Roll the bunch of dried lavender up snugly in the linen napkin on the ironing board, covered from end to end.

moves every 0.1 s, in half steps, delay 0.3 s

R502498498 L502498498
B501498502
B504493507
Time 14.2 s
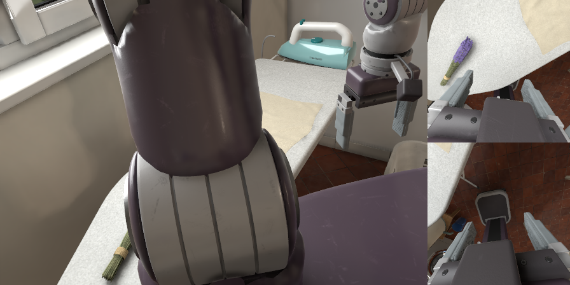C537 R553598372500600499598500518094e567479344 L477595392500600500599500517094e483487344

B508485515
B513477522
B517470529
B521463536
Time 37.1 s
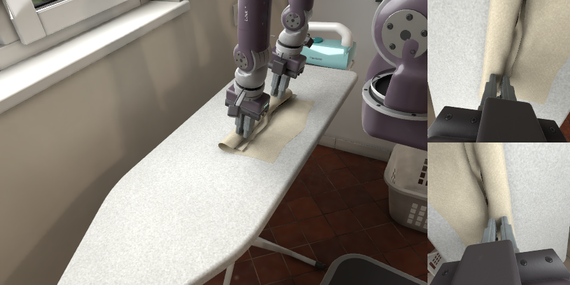C537 R527631472480598508422479558012e557508461 L500633435486598517578521442012e519510411

L484510512
R502496498 L493512506
R502492498 L498508500
R491486506
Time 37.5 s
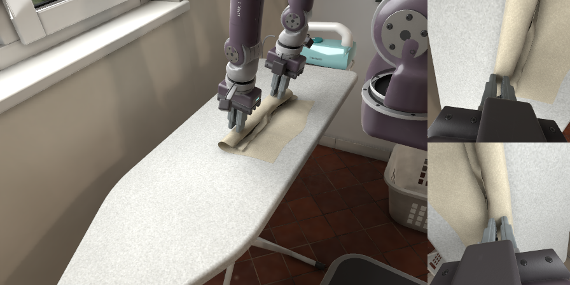C537 R527631472480598508422479558012e557508461 L495632438486598516579521442012e518509411

R481480514
R475488518
R477500515
R490508508 L505502497
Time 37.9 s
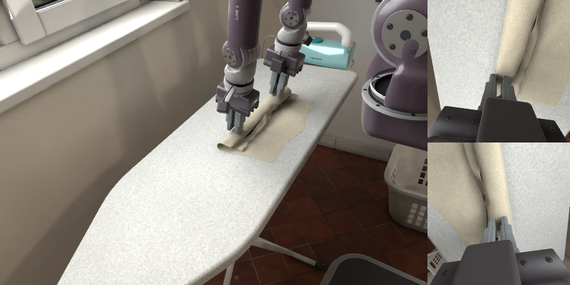C537 R526629473480598508422479558012e558507461 L494633439486598516578521442012e517511412

R504510499 L510502492
R519508486 L523502483
R533506474 L533504474
R543506470 L539504471
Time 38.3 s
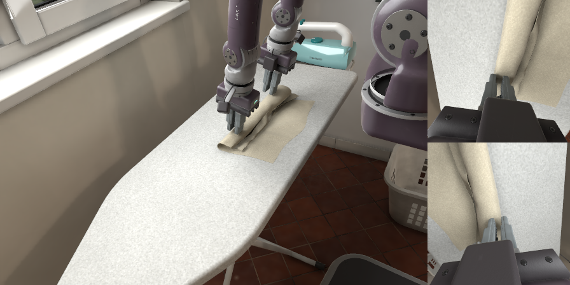C537 R522629476480598508421480558012e557507462 L495633439486598516578521442012e518511412

R540506469498500502500 L543506470
R542508468 L543506470500500498500
R540506469 L543506470
R541506471 L541504471
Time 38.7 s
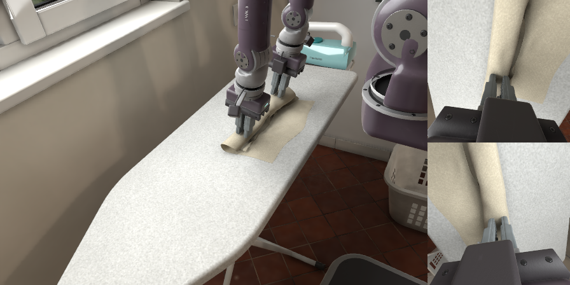C537 R529630471480598508422479558012e558507460 L501634434486598517578521442012e519510411

R535500474 L534498476
R521484483 L519482486
R503470497 L500470500
R483474514499500496500e510484500 L472474521e486480503
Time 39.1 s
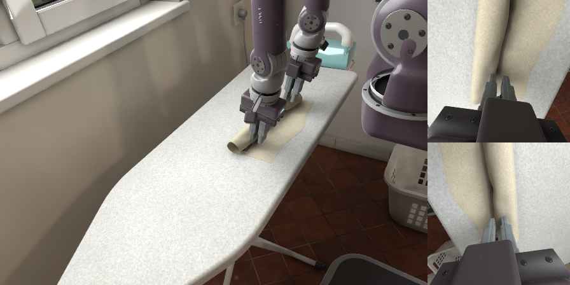C537 R537631465479598508422479559012e559506458 L509635428487598516579520442012e522509411

R467488526 L452488535498500498500
R464502524 L454504535
R477512517500500498500 L468512523498500498500
R490512508 L484512510
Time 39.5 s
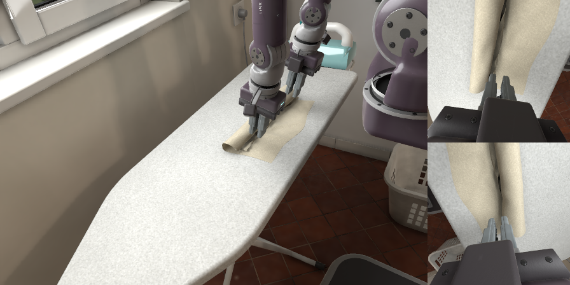C537 R536626466481598507422480559012e561502457 L507630430487598516579520442012e523505410

R497510503 L495508503
L502504500
hold
hold
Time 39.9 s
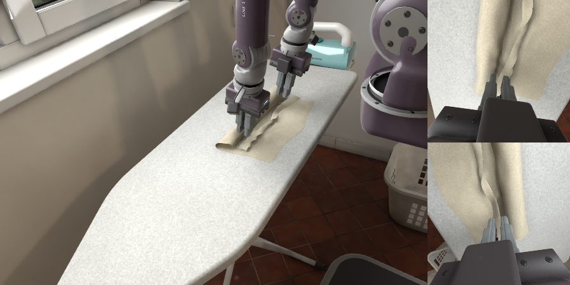C537 R531629469482598507421481559012e560505459 L500633434488598515579518441012e519508412

hold
R498494500 L498494500
R493488506e510498500 L495488503
R472486522e513504503 L481486514502500502500e501496494
R454488535502500502500 L468488523
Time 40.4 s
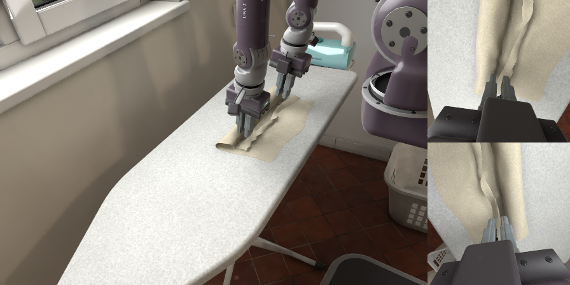C537 R531629470482598507421481559012e559506459 L500633434488598515579519441012e519509412

R452496535 L466498524500500502500
R465508526 L473508518
R481512514500500502500 L488514509
R493510506 L495510503
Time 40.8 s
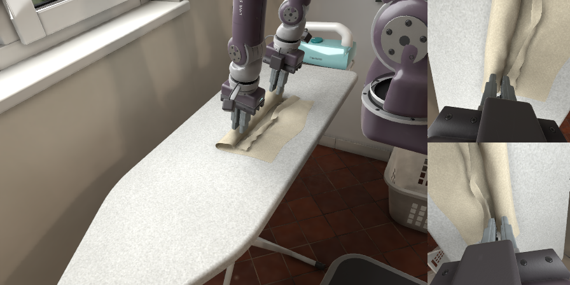C537 R525627474481598507421480558012e561506460 L497631437487598516579520442012e518508411

L500504500
R502502500
hold
hold
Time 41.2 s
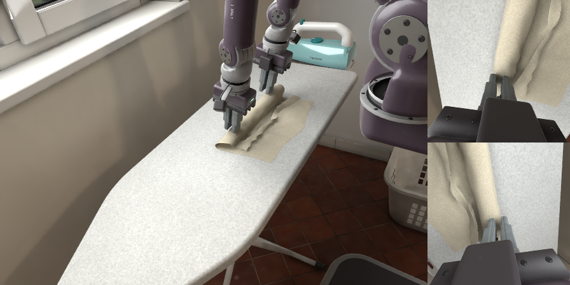C537 R520629478481598508421480558012e558509462 L493633440487598516579520442012e517511412

R507504494 L507504494
R514504491 L514504491
R523506485 L521506485
R528508479 L526506480
